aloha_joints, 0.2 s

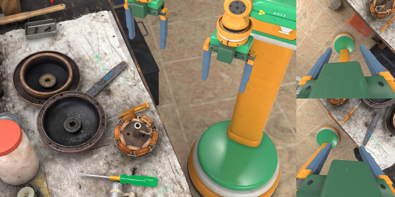R joints 2 115 16 120 120 -91 33, 269 -284 217, 0 0 -100, 0 -100 0, 80. L joints 112 -5 -87 74 111 -97 80, 325 -54 217, 0 0 -100, 0 -100 0, 80. Torso joints 722. Camera 907 64 856, -55 -31 -77, -45 89 -3
[1.960, -0.087, -1.520, 1.283, 1.940, -1.690, 1.404, 1.00, 0.033, 2.013, 0.272, 2.093, 2.102, -1.595, 0.584, 1.00, 0.722]

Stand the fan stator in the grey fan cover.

[1.960, -0.089, -1.520, 1.283, 1.941, -1.691, 1.405, 0.50, 0.032, 2.012, 0.270, 2.090, 2.100, -1.595, 0.581, 0.50, 0.722]
